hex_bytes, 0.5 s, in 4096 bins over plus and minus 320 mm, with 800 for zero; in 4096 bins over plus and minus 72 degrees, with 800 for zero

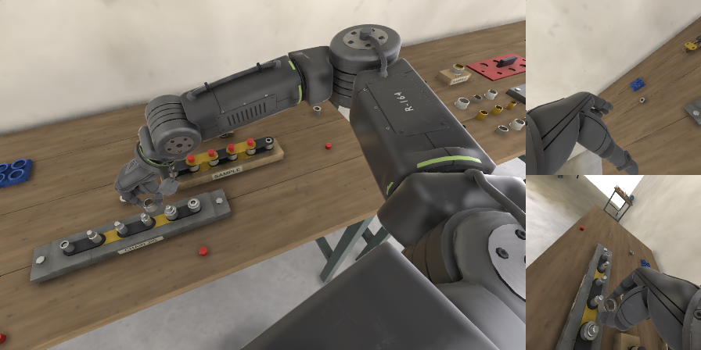R -225 423 268, 1 100 -1, -100 1 -6, 12, tips 13 21 105, 13 53 106, 5 37 54, -8 36 48, -18 34 44. L -565 218 61, 0 100 0, 54 0 -84, 81, tips 13 10 103, 18 -89 104, 3 -90 105, -11 -90 102, -24 -88 86. Base. Head -33 51. Camera 520, 0 78 62, 100 0 0

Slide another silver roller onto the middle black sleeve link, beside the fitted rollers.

81B849831800800800FFF800800800800800800800800800800800800800800800800801800800800800000800800800800800800800800800800800800800800800800800800800800
